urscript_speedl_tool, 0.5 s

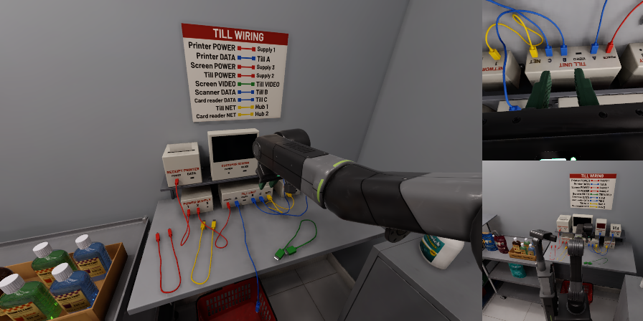R 94 324 505, -15 86 48, -95 0 -31, 31. Base. Head 60 24. Camera 1426, 0 41 91, 100 0 0

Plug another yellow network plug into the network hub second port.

speedl(in_tool([0.065, 0.250, 0.079, -0.03, 0.01, -0.05]), a=5)
rq_move(184)
set_base([0.000, 0.000, 0.000])
set_head([0.00, 0.00])
